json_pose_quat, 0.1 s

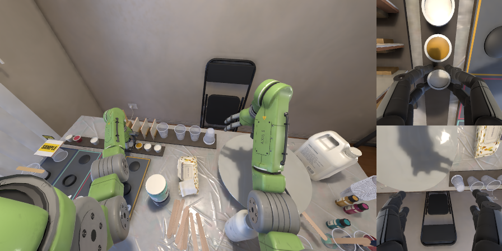R 553 -170 304, 34 2 -94, 0 100 2, 126, tips 18 -74 147, 18 74 147, -18 74 147, -18 -74 147. L 550 438 37, 0 0 -100, -100 0 0, 21, tips 19 18 147, 18 -19 147, -18 -19 147, -18 19 147. Base. Camera 111 12 789, 65 9 -75, 14 -99 0
{"right": {"position": [0.553, -0.170, 0.304], "rotation": [0.174, 0.000, 0.985, 0.009], "gripper": 0.126, "thumb": [0.018, -0.074, 0.147], "index": [0.018, 0.074, 0.147], "middle": [-0.018, 0.074, 0.147], "ring": [-0.018, -0.074, 0.147]}, "left": {"position": [0.550, 0.438, 0.037], "rotation": [0.000, 0.708, -0.707, 0.001], "gripper": 0.021, "thumb": [0.019, 0.018, 0.147], "index": [0.018, -0.019, 0.147], "middle": [-0.018, -0.019, 0.147], "ring": [-0.018, 0.019, 0.147]}, "base": [0.000, 0.000, 0.000]}

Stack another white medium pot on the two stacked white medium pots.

{"left": {"position": [0.550, 0.438, 0.029], "rotation": [-0.001, 0.708, -0.707, 0.002], "gripper": 0.002, "thumb": [0.019, 0.015, 0.145], "index": [0.018, -0.011, 0.143], "middle": [-0.018, -0.013, 0.144], "ring": [-0.018, 0.012, 0.144]}}
